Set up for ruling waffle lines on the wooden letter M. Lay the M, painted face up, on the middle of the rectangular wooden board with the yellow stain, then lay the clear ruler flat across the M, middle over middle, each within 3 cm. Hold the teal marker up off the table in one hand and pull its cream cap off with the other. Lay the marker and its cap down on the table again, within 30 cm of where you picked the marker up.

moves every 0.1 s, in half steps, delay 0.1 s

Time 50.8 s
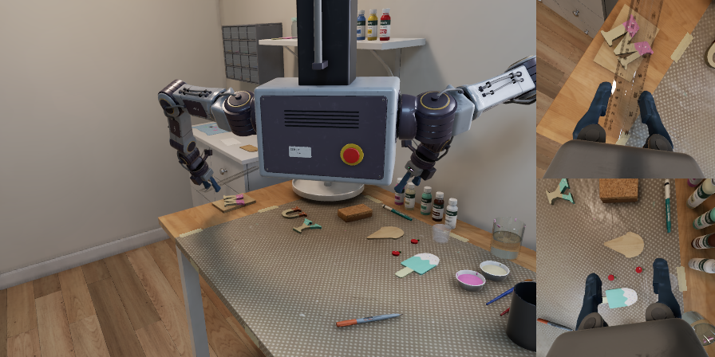C521 R602627543474590535581500559072e650540492 L442647608532586539578500437038e433550549

hold
L499530506
L497562509
L497592509
L497602507
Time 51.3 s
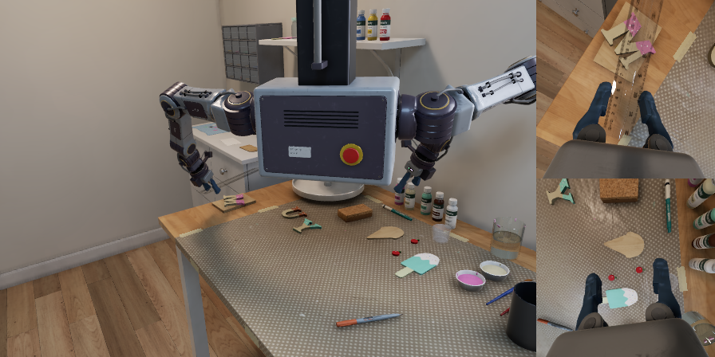C521 R602627543474590535581500559072e650540492 L442650609532586539578500437038e434554551

L499592503
L500574500
L500554500
L500538500
L500522500
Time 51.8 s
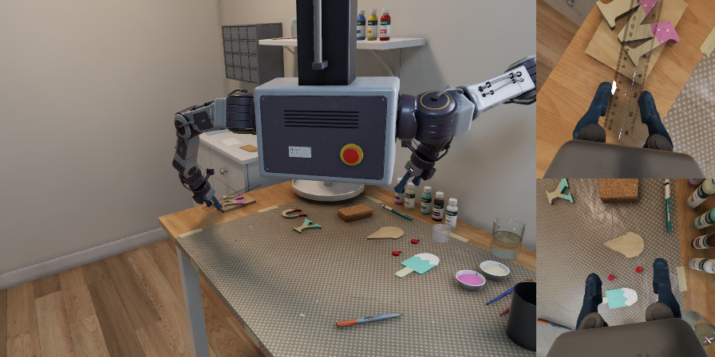C521 R602627543474590535581500559072e650540492 L442667610532586539578500437038e441571555

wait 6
L499502498
hold
hold
hold
L499500498500500500520
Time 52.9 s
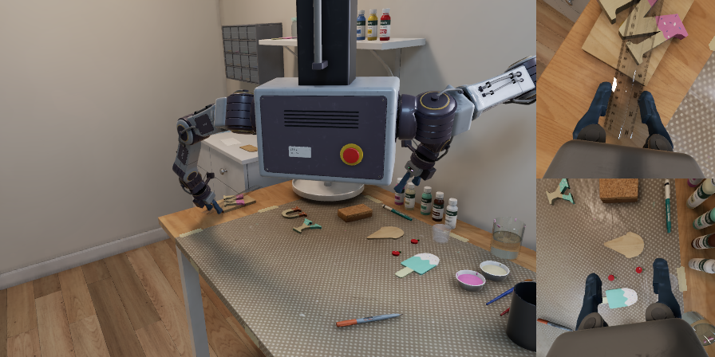C521 R602627543474590535581500559072e650540492 L442670610532586539578500437038e442575554

hold
hold
L500500500
hold
hold
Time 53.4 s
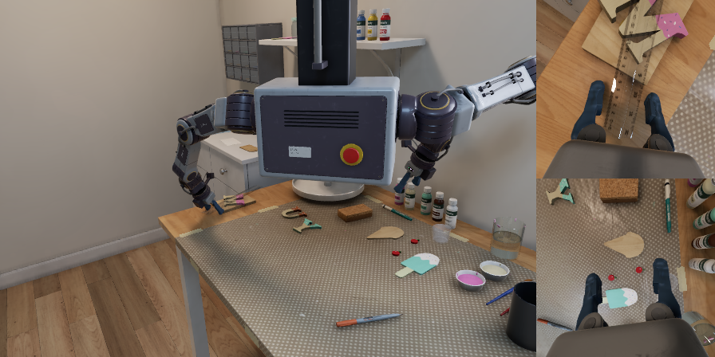C521 R602627543474590535581500559072e650540492 L442670609532586539578500437058e442575554

R502504503500500500464 L500492500
R508508512503502501500 L500480500
R513514520504502502500 L504458500
R516520528504504502500 L516436495498504501500
R519524533505504504500 L540426481498510504500
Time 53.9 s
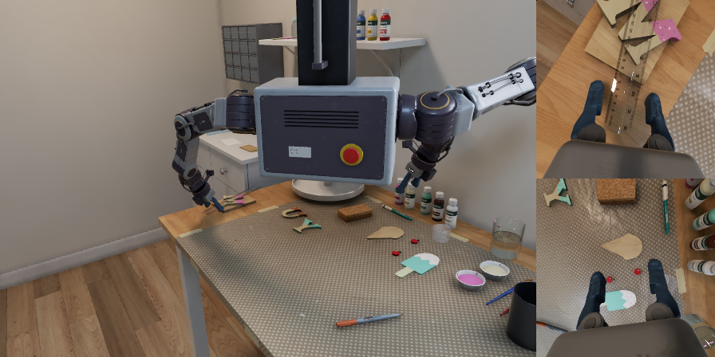C521 R603629545474589536581500558055e650541492 L442666609532586540578500437058e441571554

R522526538507504503500 L570426465498516504500
R525528539507504503500e501514509 L595436451496522505514e486408490
R525528539507504503500e500522514 L611444443495524503500e500422496
R526528540507504503500 L615448443495526503500
R524528541508506505500 L616450444495528503500
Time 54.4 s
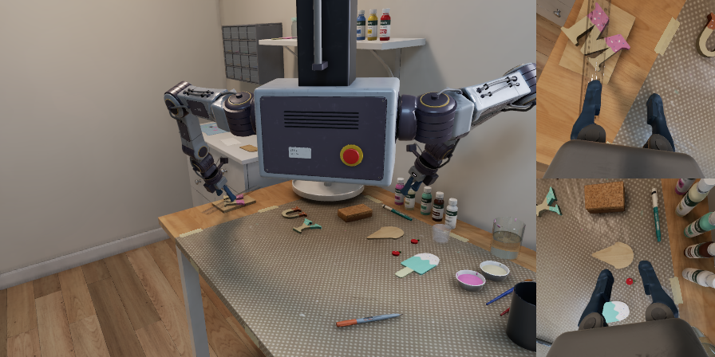C521 R608635553473587540583500556036e650545495 L458652602534588534570501428067e436552553

R526530540508506505500 L615452443495528503500
R526530540 L617452442495528503500
R524528541507504503500 L617452442497528502500
R524528541508504505500 L617452442497528502500
R524528541508506505500 L618452443497528502500
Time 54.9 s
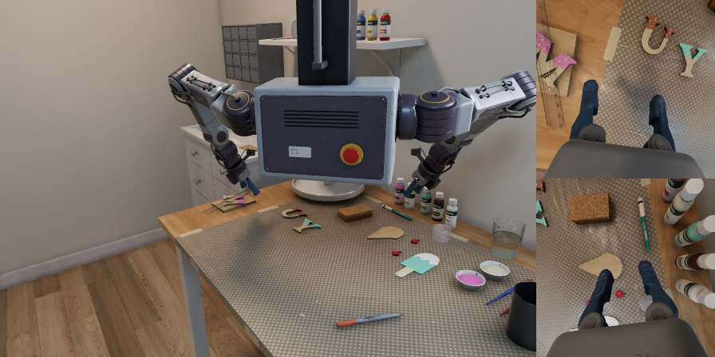C521 R613641561472585545585500553036e649550499 L481642590537589526555501416072e441540555

R526530540508506505500 L618450443498528501500
R525528539 L615452443498528501500
R523526535507504503500 L615452443497528499500
R519524533507504503500 L612454445497526499500
R517522530 L604458447497524499500
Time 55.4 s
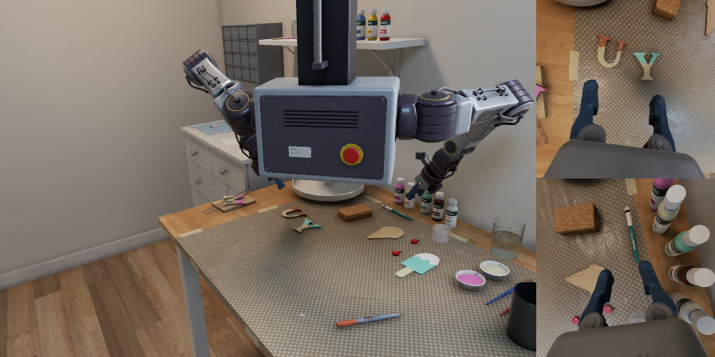C521 R618647570471582550586500551036e647556503 L505632578540590517538501407072e451531559

R514516522504502502500 L580468458497518499500
L548480474499512498500
hold
hold
hold
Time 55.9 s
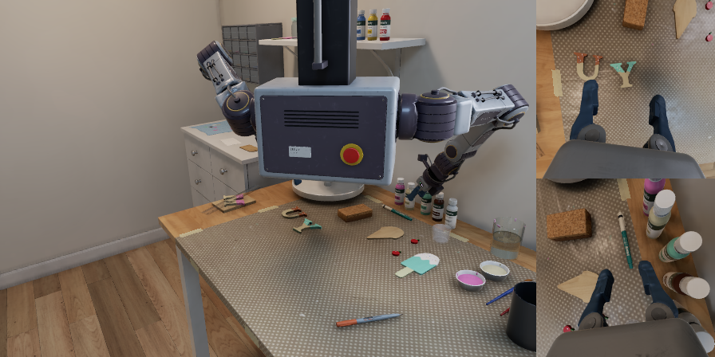C521 R620649573470580552587500550036e646559505 L517627572542590512528500404072e462526562

hold
R490526518500502500496
R479552537
R467580557
R463592561
R470590553
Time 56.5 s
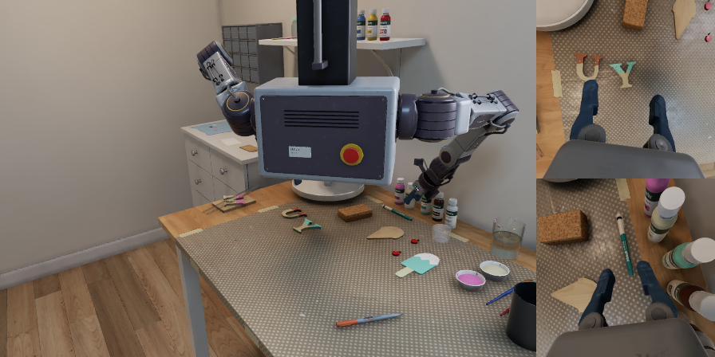C521 R618656578471580552587500549032e641565511 L518627572542590512528500404072e462526562

R475580540
R485562521
R492546510
hold
R498512501
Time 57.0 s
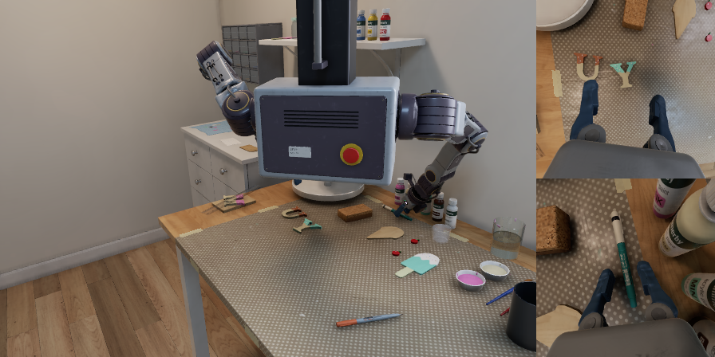C521 R613671586471580552587500549032e630580518 L517627572542590512528500404072e462526562

hold
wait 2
R498506501500502500490
R498506501500502500490
R498506501500500500490
R498506501500500500500
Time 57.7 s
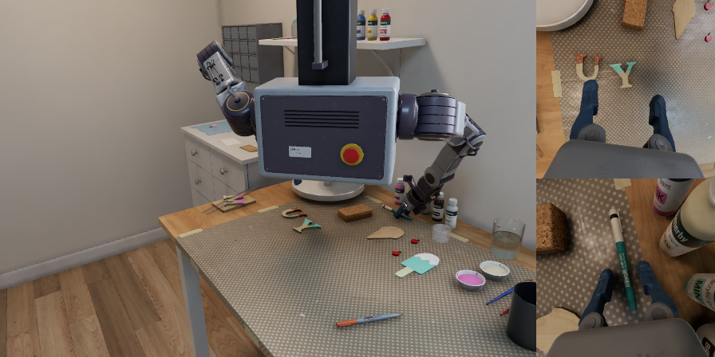C521 R613672586471580552587500549032e629581518 L518627572542590512528500404072e461526562

R498506501500500500470
hold
hold
hold
hold
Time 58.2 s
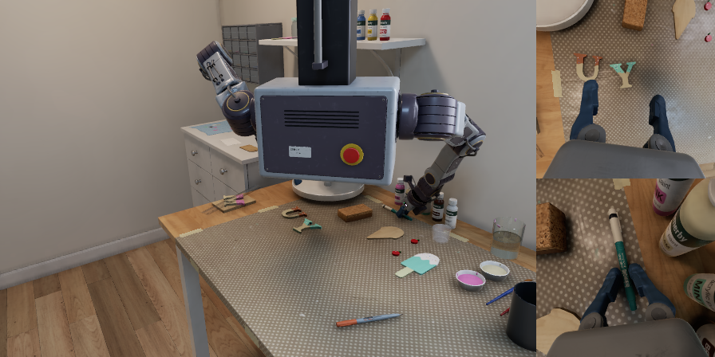C521 R613672586471580552587500549010e629581518 L518627572542590512528500404072e462526562

hold
R497494499 L506502498503504501462
R497476499 L516502495506510498500
R498448501 L527504490511518498500
R500416500 L539506487515524497500
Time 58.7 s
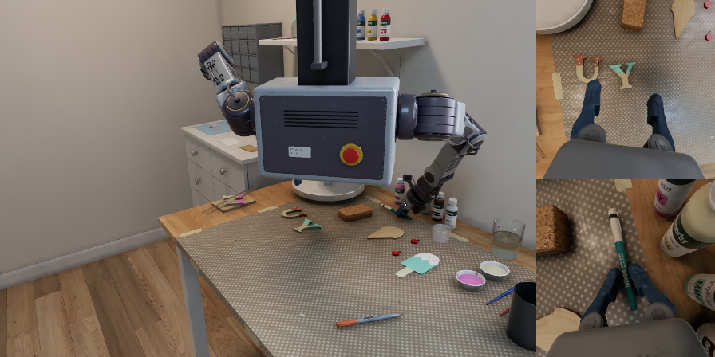C521 R613670586471580552587500549010e629580518 L519628571543589513525502403061e462527562

R492392495498494501500 L544506484518526498500
R476376485497488499500 L547506481519528497500
R454382470496478498500 L547506481519528497500
R430400454495466496500 L547508481519530497500
R411428443495458496500 L547508481519530497500
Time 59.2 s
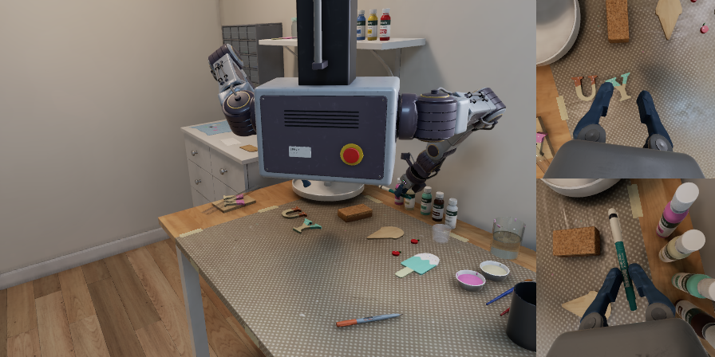C521 R608649583468581550584499555010e638562515 L528629568547587515506514401034e469529566

R400454436494452499500 L547506481521530496500
R395474432496450500500 L547506481522528498500
R394486430498448501500 L547506481522528498500
R394494430498448501500 L547506481522528498500
R395496429500450504500 L546506482521528499500
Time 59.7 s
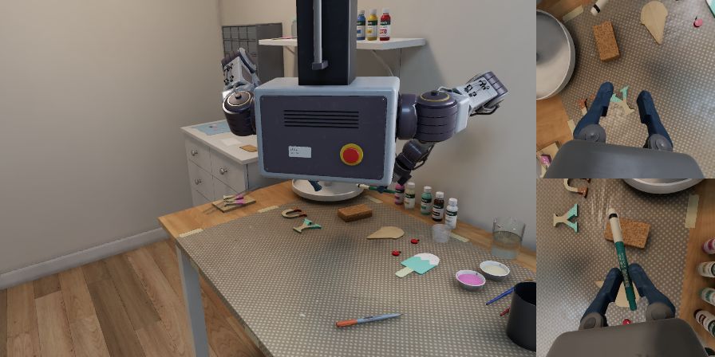C521 R588640570455582535561500579010e638552516 L538630564552583518486529405034e478532569

R397496433500452504500 L544506484521526499500
R407496436502456506500 L541506486518522498500
R428496451502464506500 L532504487515516497500
R457498470 L519502493509510499500
R481498489
